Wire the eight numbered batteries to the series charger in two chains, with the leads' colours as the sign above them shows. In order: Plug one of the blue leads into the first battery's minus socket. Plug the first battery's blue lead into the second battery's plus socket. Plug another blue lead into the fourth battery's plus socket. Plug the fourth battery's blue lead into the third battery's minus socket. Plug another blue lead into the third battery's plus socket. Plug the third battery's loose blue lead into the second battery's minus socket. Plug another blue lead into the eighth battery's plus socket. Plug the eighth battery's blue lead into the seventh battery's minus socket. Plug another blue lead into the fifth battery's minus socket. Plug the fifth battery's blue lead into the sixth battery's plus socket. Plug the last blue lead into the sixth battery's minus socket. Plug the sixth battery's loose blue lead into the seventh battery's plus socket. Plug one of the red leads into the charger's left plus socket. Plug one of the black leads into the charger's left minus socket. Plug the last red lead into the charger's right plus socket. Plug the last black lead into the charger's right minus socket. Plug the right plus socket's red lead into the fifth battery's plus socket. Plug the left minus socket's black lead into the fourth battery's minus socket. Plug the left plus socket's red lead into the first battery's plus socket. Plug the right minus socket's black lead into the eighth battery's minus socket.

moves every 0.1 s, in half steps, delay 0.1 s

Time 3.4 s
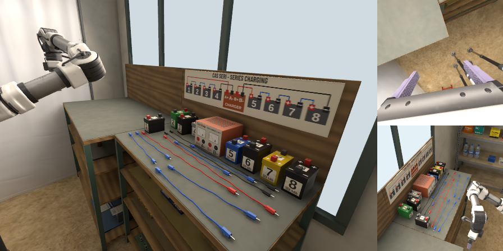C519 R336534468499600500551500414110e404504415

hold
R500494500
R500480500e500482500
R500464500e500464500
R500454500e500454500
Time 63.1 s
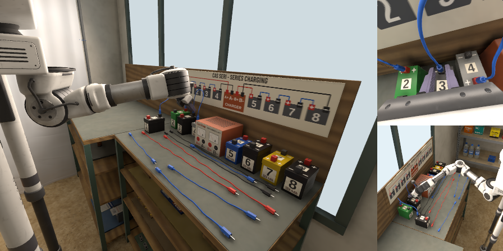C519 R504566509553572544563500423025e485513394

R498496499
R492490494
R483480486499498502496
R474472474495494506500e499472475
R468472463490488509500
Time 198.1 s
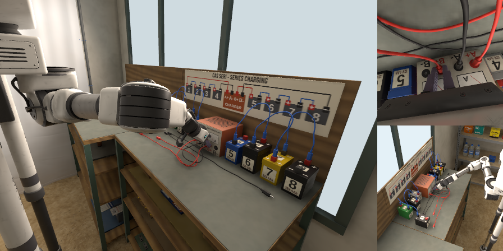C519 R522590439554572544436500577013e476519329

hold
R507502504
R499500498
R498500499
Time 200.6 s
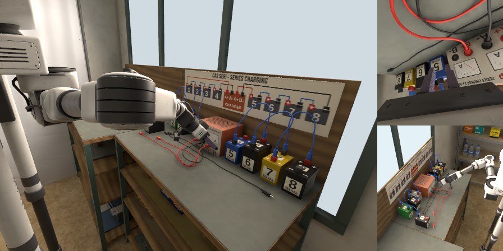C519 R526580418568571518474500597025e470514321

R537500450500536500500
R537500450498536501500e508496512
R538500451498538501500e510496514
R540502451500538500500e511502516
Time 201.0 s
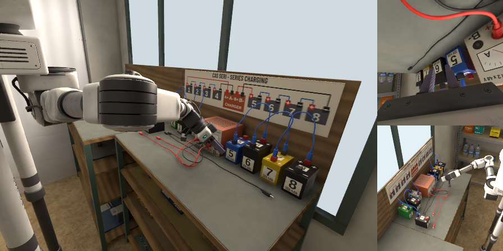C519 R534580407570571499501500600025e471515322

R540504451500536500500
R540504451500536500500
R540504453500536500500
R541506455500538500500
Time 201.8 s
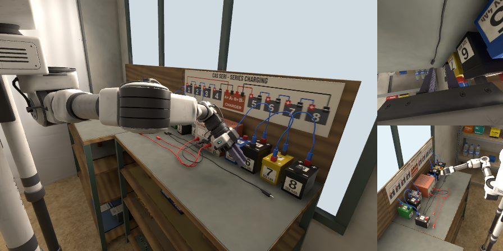C519 R550583387560571463552500586025e476519329

R536522460500534500500
R530520466500528500500e513514523
R520516477500520500500
R511508488499512498500
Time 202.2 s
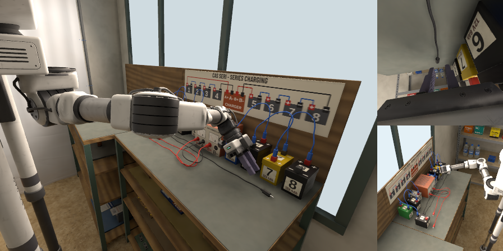C519 R558587379550571450570501571025e479523335

hold
hold
R499500498500500500500
hold
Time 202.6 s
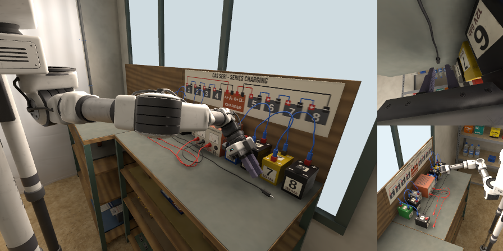C519 R559588378547571447574500567025e480524337

hold
R510514491
R517528478
R523542466
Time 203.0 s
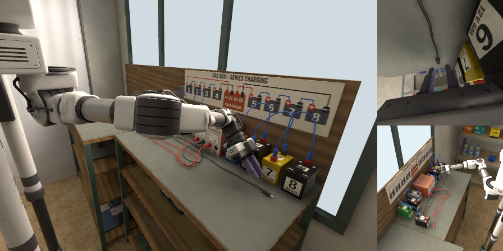C519 R560590376547571447574500567025e480524336

R527546463
R523538470
R513524482
R506510492
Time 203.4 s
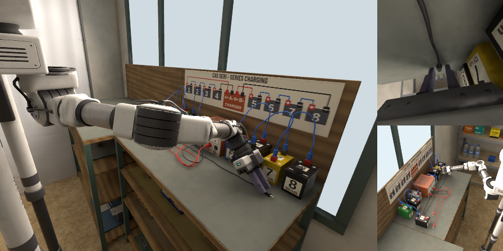C519 R565598370547571447574501567025e480530335

hold
hold
R500500500500500500475
hold
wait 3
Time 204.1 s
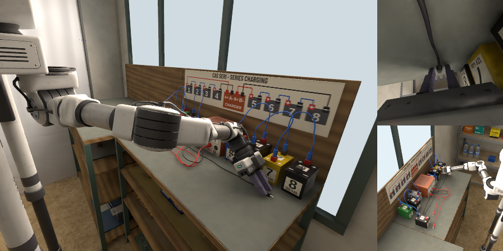C519 R565599369547571447574500567025e480530335

hold
hold
hold
R498488501500496500500
R496474501500490500500
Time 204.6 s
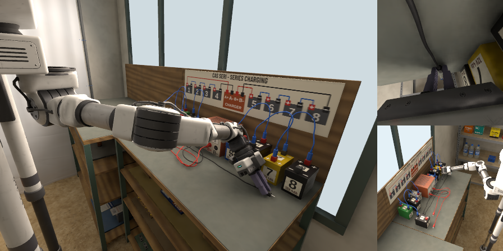C519 R565599369547571447574501567013e480530335

R495450504500480500500
R490432507500470500500e476448461
R481422514500466500500e468438455
R475420520500464500500
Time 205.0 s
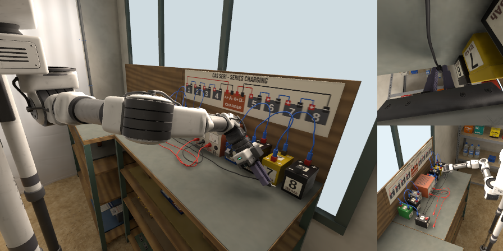C519 R564588370555570456562501578013e477524329

R468426526501464502500
R461432530501464502500
R452440537500464500500
R448446544500464500500
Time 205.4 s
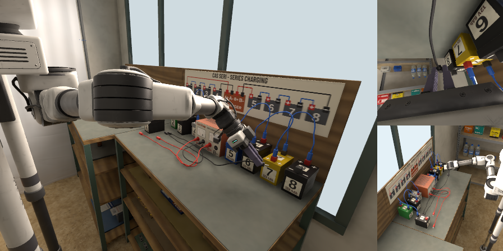C519 R556572376564571471540501592013e469513320

R446460549500464500500e467468472
R443472554502462499500e471476479
R440484559502462499500e476486482
R441496563501464502500e483492484
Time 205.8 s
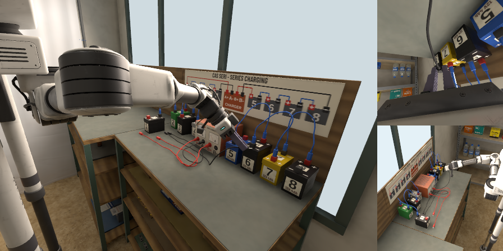C519 R545565386570571490514500599013e462506314

R444508564501464502500
R446520566500464500500
R450530565500464500500
R454538565500464500500
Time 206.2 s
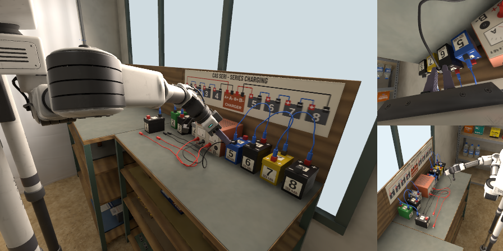C519 R533567400570571508489500599013e460506312

R458546564500462500500
R463550565500462500500
R468554563501464502500
R476558561502464501500
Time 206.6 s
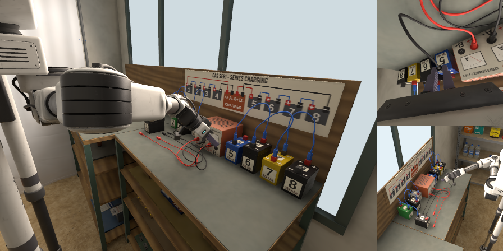C519 R525576413566571526463500593013e462512312

R486558558502464499500
R492554552500466500500
R499542540500474500500
R503528526500484500500
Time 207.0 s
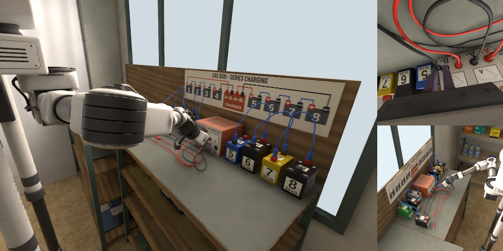C519 R522588425557571541441500581013e467520316

R503512512
R501502504500498500500
hold
hold
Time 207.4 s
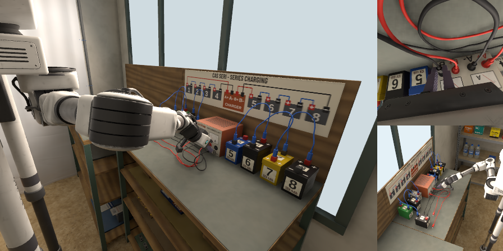C519 R523590427555571544437500578013e468521317

hold
hold
hold
hold
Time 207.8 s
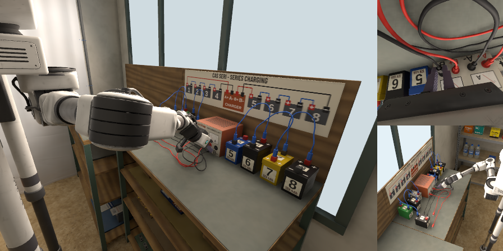C519 R523590427555571544437500578013e468521317

hold
R506500505
R511502509
R514502513
R514502513499500502500
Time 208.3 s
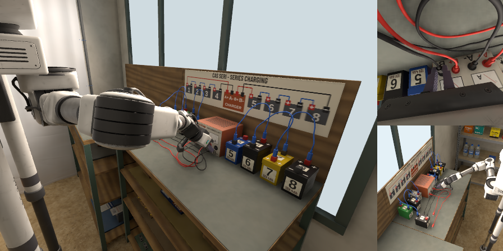C519 R524591428555571544438500578013e469521318

R514500513
R513498509500500500500
R510500507
hold
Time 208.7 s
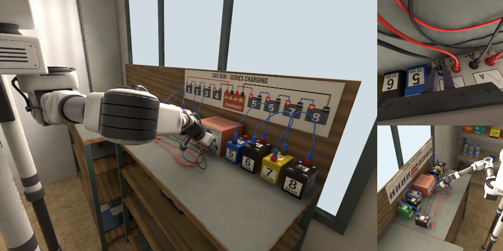C519 R526591430554572544438500578013e471521321

R506500505
hold
hold
R508502506
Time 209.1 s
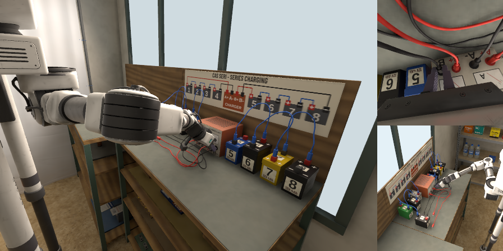C519 R527591430554572544438500578013e471521321

R514502511
R519504515
R522506519
R520506517
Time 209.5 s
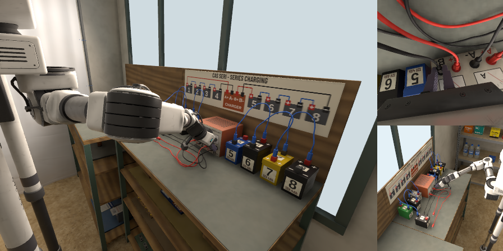C519 R528591431554572543438500578013e472520323

R516506512
hold
hold
R508504506
R500502500
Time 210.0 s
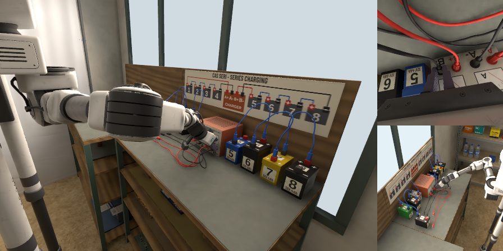C519 R528591431554572543438500578013e473520323

R498500499
hold
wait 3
R498500501500498500512
hold
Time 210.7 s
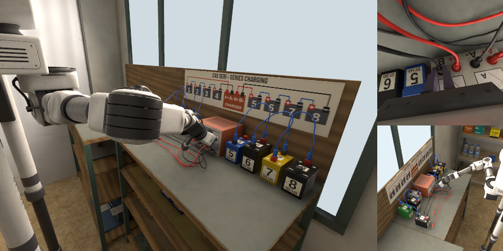C519 R528591431555572544438500578013e472521322

hold
R498500499500500500500
hold
hold
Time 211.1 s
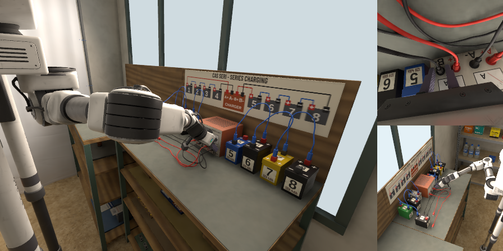C519 R528591431554572544437500578025e472521322

R498496499500500500497
R492490494
R486480487500504500500
R480470481499510502500
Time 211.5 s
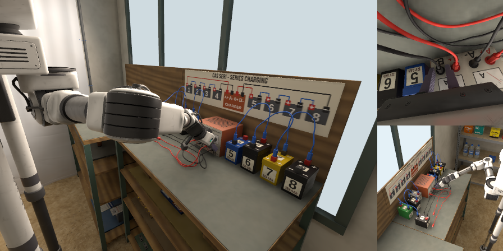C519 R527590431554572544437500578025e471520322

R477466480497518505500
R480468481496526507500
R483472484494534508500
R482474487493536510500
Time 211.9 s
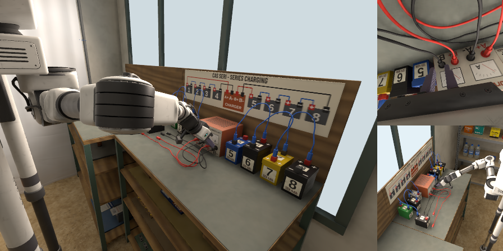C519 R523583427557574536447499585022e470515320

R482474489495538512500
R482472489495538512500
R483472490495538512500
R483474490497538511500
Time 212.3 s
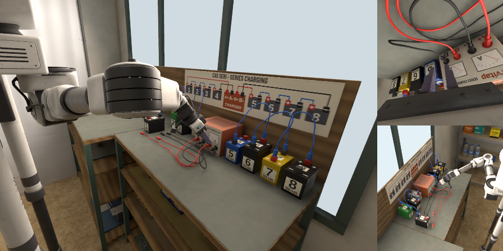C519 R519577424558579518471499596022e472509326

R481474493499538511500
R481474493500538513500e510474535
R480474495500538513500
R478474496500538513500
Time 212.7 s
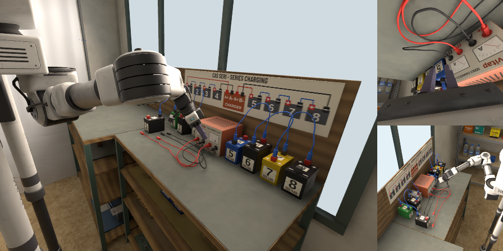C519 R515572423554584502498499600022e475505333

R478474496500538513500
R479474498501538512500
R479474500503538512500
R477476498503538512500
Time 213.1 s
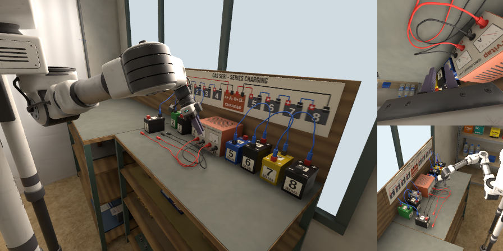C519 R511566422545589489525500597022e476501339

R477476498503538512500e502484520
R477476500505538511500
R476474503507538510500
R474476503507538508500
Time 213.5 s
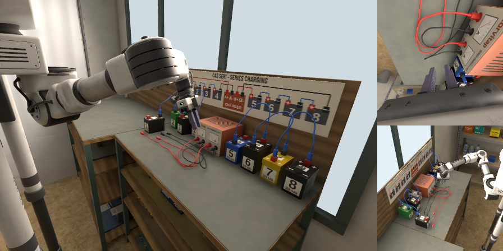C519 R506561422533592481551500586022e477499343

R474478503507538508500
R474478503507538510500e498490509
R474476505509538510500e497488505
R474476505509536508500e497490503
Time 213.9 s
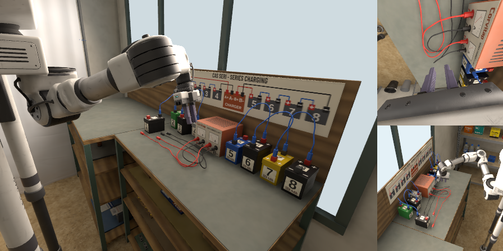C519 R500556423521595478572500569022e477497345

R474478505509536508500e498494501
R474480505510538505500e496492499
R473480508510538505500e494490495
R471480508510538505500e494490495
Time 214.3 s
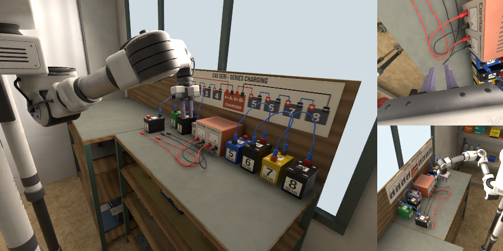C519 R495552424511597480588500547022e477495345

R474480510512538505500e493492492
R474480510511538503500e491490490
R472480510511538503500
R472480510511538503500e501510489
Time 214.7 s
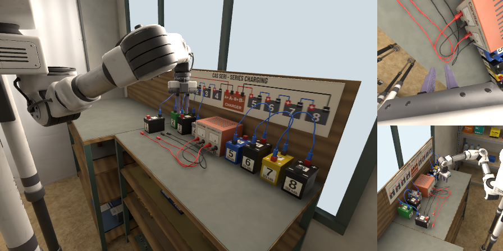C519 R490547426503599486598500522022e475493344

R472482510513536502500e505520488
R472484510513536500500e500512487
R472484512512538499500e493494490
R471482515512538499500e498504492
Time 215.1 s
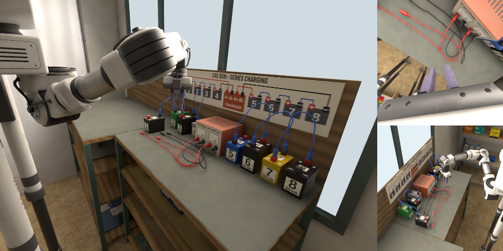C519 R484543428499600494600500495022e475495342

R471482515510538499500e504514491
R473484514512538499500
R473486514512538497500
R471486515511538495500e497498497
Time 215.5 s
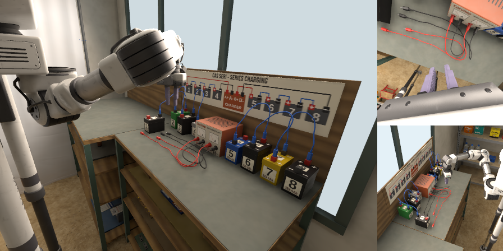C519 R478540431500600503595501468022e475496340

R469486515509538495500e505506503
R472488517509538495500e504502505
R472490517511538495500e507506508
R470492519510538493500e505500511
